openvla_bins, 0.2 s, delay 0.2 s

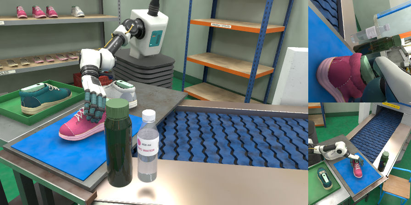R -221 47 779, -31 95 -4, 68 19 -70, 63, tips 15 11 125, 21 87 126, 4 90 125, -12 87 122, -27 89 109. Camera 442, 3 -91 -42

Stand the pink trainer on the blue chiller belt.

129 129 128 128 128 128 172 128 128 128 128 126 128 128 126 128 128 126 128 128 126 128
